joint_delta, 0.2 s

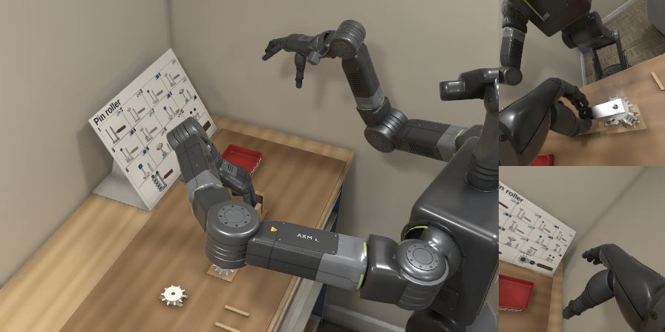R joints 67 13 -17 100 14 -102 18, 598 -183 331, 38 0 -92, 92 0 38, 96, tips 15 -12 123, 21 106 124, 4 106 125, -13 107 122, -28 104 102. L joints 98 31 -96 66 131 -104 -109, 471 173 157, 0 0 -100, 86 52 0, 23, tips 15 -28 125, 24 -65 126, 6 -65 126, -10 -40 66, -21 -39 59. Torso joints 316. Base. Camera -148 914 1100, 47 -61 -64, -78 -62 1

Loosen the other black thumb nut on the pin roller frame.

R494501499502499503501500t500500500i500500500r500500500 L500523494522513547558484t501489497i499505498m500504498r500500497l500500498 T503 B500500500
